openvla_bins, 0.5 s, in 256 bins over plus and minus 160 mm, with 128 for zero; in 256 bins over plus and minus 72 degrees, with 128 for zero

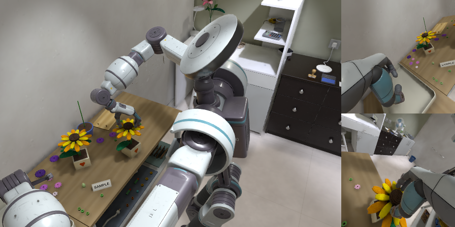R -243 62 1550, 1 77 63, 99 -9 9, 65, tips 21 15 153, 34 100 155, 9 101 155. L -532 328 1039, 0 77 64, 67 47 -57, 14, tips 24 -34 133, 26 -82 135, 9 -54 93. Base. Camera 1271, 0 -77 -64

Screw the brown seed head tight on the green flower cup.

125 128 127 128 56 66 140 128 128 128 128 128 128 128 128 128 128 128 128 128 128 128 30 128 128 128 128 128 128 128 128 128 128 128 128
